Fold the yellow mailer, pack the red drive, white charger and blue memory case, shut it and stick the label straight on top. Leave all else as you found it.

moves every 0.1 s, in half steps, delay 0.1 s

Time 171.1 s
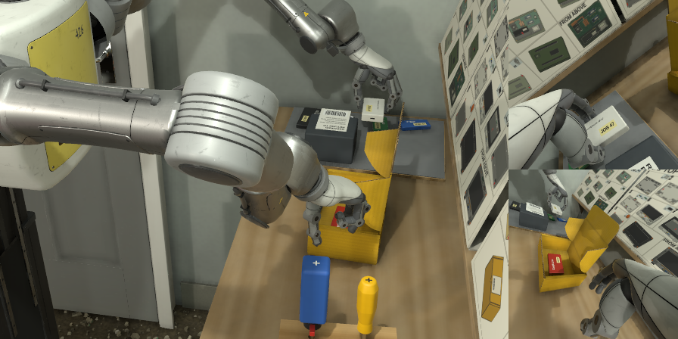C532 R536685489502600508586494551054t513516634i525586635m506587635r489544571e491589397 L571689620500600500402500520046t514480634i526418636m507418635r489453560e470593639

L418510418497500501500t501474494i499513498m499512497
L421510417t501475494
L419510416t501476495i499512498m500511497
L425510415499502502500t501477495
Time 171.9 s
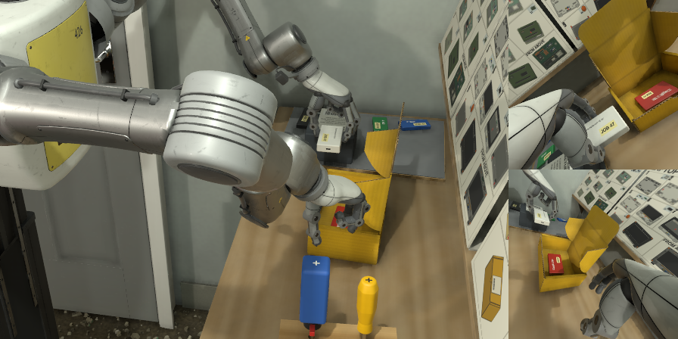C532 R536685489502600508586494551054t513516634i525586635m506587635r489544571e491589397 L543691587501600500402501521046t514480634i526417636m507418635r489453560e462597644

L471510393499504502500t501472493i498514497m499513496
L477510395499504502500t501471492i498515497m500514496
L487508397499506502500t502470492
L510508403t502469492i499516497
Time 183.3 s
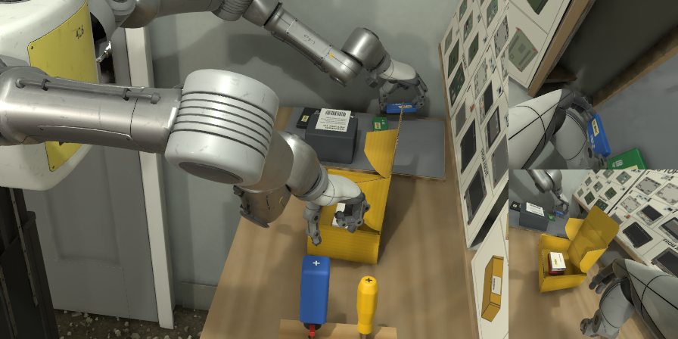C532 R535685490502600508586494551054t513516634i525586635m506587635r489544571e491588397 L594701650507595530401511488072t511494634i526404635m507408635r489454561e484621630

L466436472497512505500t500476498
L457460454496522507500t500475498m500509499
L442484436494530508500t500475498
L434500426492536509500t499475498e477462516
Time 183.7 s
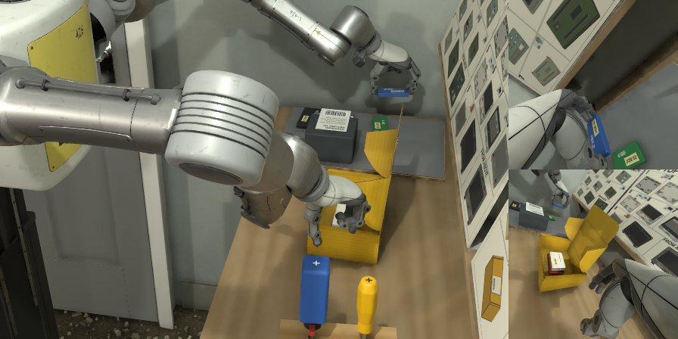C532 R536685489502600508586494551054t513516634i525586635m506587635r489544571e491588397 L587689644508596527400509498072t511494634i526404635m507408635r489453560e476609637

L429510423490540510500t499476498
L428510420490540510500t499476498
L427512419490540510500t499477498i499515500
L428512417489540512500t499477499m500508499
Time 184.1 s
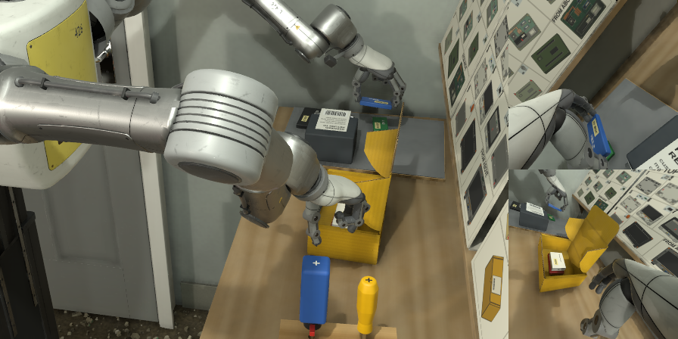C532 R536685489502600508586494551054t513516634i525586635m506587635r489544571e491588397 L574690628509598520403504525072t511494634i526404635m507408635r489453560e468601641

L428512417489540512500t499477499
L427512415490540510500t499477499
L426512413490540510500t499473497i498517499m499510498
L427512412490540510500t500469496i498519499m499512498
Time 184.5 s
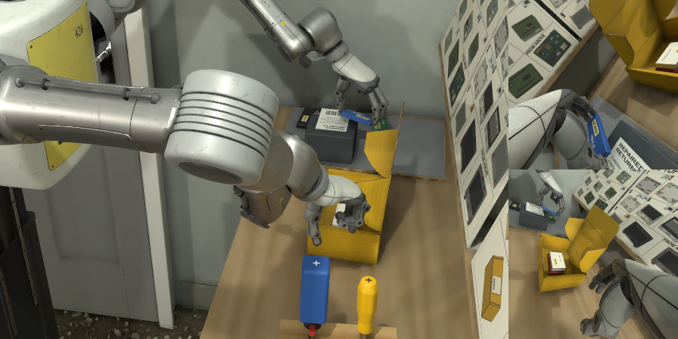C532 R536685489502600508586494551054t513516634i525586635m506587635r489544571e491588397 L561691612507599512414500551072t511494634i527404635m507408635r489453560e464595642

L428510413492540509500t500467496i498520499m499513498
L430510411494540508500t500468496
L435510410496540507500t499469496i498519499m500512498
L443510406497538505500t499471497i498518499m500511498
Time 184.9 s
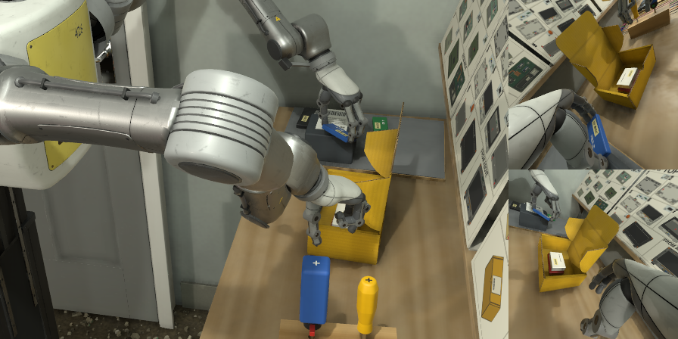C532 R536685489502600508586494551054t513516634i525586635m506587635r489544571e491588397 L548693596503600504431499572071t511494634i527404635m507408635r489453560e464591642

L453512398499534502500t499472497
L465514392502530501500t499473498i498517500m500510499
L470516391502526501500t499474498e546522478
L470516391502524501500t499475498i498516500m500509499e548524475
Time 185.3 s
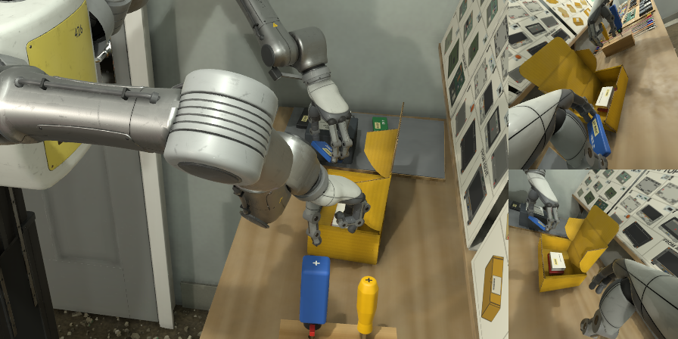C532 R536685489502600508586494551054t513516634i525586635m506587635r489544571e491588397 L540695577502600502449499586072t511494634i527404636m507408635r489453560e469592640

L473514390502522501500t499474498i498517499m500510499e550526473
L481514393502520501500t499471497i498518499m499511498e552528470
L508512402500512500500t499470497e556528463
L538510412t499470497e561522457
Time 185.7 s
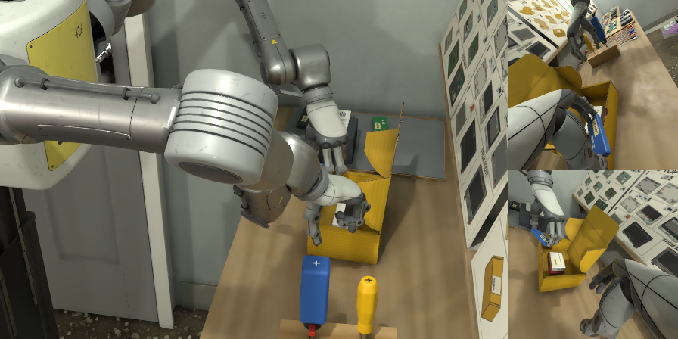C532 R536685489502600508586494551054t513516634i525586635m506587635r489544571e491588397 L537697556501600503462498592072t511494634i527405636m507408635r489453560e479599634

L553510422501502496500t499471497m500511498
L549514434501502488500t499471497
L529526457501502477500t499471497
L507536478502502465500t499471497
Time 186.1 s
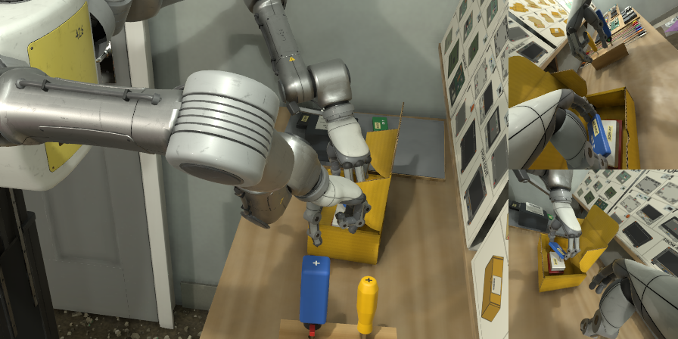C532 R536685489502600508586494551054t513516634i525586635m506587635r489544571e491588397 L549699542506600503463499593072t511494634i527405636m507408635r489453560e491607625

L494548491502502465500t499471497m500510498
L492554494501500470500t499472497
L495552497501500481500t499472497
L497546498t499472497
